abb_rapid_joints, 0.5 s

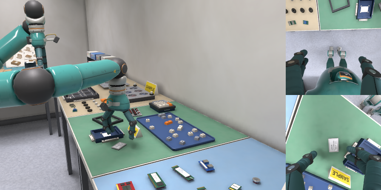R joints 117 62 -79 77 98 -90 -88, 614 -227 55, -1 -1 -100, -63 78 0, 75, tips 0 -51 146, 12 40 143, -12 40 143. L joints 150 61 -74 111 -51 99 -2, 365 69 266, 0 0 -100, 0 -100 0, 126, tips 0 75 145, 12 -74 147, -12 -74 147. Torso joints 347. Base. Camera 431 -1042 417, 31 91 -26, 94 -33 -3
T_ROB_R: MoveAbsJ [116.7,62.3,-78.9,77.0,98.0,-89.9,-88.2], vmax, fine, tool0;
T_ROB_R: g_MoveTo 74.6;
T_ROB_R: Set_thumb [0.0,-51.3,145.8];
T_ROB_R: Set_index [11.5,40.4,142.6];
T_ROB_R: Set_middle [-11.5,40.4,142.6];
T_ROB_L: MoveAbsJ [150.5,61.0,-74.5,111.2,-51.2,98.7,-2.5], vmax, fine, tool0;
T_ROB_L: g_MoveTo 126.1;
T_ROB_L: Set_thumb [0.0,75.1,145.4];
T_ROB_L: Set_index [11.5,-74.0,146.6];
T_ROB_L: Set_middle [-11.5,-74.0,146.6];
Set_torso [346.9];
Set_base [0.0,0.0,0.0];

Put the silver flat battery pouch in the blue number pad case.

T_ROB_R: MoveAbsJ [115.1,62.0,-78.8,77.1,97.1,-88.1,-88.2], vmax, fine, tool0;
T_ROB_R: g_MoveTo 55.5;
T_ROB_R: Set_thumb [0.0,-36.7,134.4];
T_ROB_R: Set_index [11.5,35.2,134.4];
T_ROB_R: Set_middle [-11.5,35.2,134.4];
